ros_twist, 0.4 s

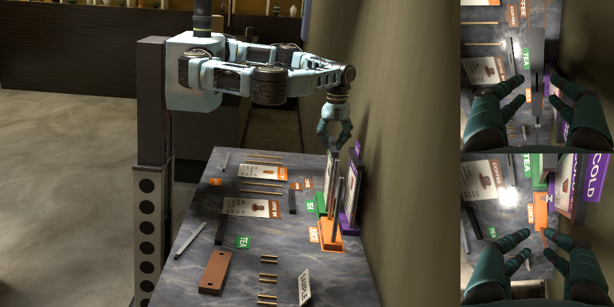R 507 -162 319, 4 0 -100, 100 -2 4, 20, tips 18 -18 131, 19 18 131, -19 18 131, -19 -18 131. L 536 45 286, 0 1 -100, 100 0 0, 38, tips 18 27 131, 19 -27 131, -19 -27 131, -19 27 131. Base. Camera 321 -1623 782, -9 94 -34, 99 11 5

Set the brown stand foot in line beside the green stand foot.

right_twist: {linear: {x: 0.000, y: 0.000, z: 0.000}, angular: {x: 0.00, y: 0.00, z: 0.00}}
right_gripper: {position: 0.020}
right_thumb: {thumb_x: 0.000, thumb_y: 0.000, thumb_z: 0.000}
right_index: {index_x: 0.000, index_y: 0.000, index_z: 0.000}
right_middle: {middle_x: 0.000, middle_y: 0.000, middle_z: 0.000}
right_ring: {ring_x: 0.000, ring_y: 0.000, ring_z: 0.000}
left_twist: {linear: {x: 0.001, y: -0.001, z: 0.095}, angular: {x: 0.00, y: 0.00, z: 0.00}}
left_gripper: {position: 0.038}
left_thumb: {thumb_x: 0.000, thumb_y: 0.000, thumb_z: 0.000}
left_index: {index_x: 0.000, index_y: 0.000, index_z: 0.000}
left_middle: {middle_x: 0.000, middle_y: 0.000, middle_z: 0.000}
left_ring: {ring_x: 0.000, ring_y: 0.000, ring_z: 0.000}
cmd_vel: {linear: {x: 0.000, y: 0.000}, angular: {z: 0.000}}
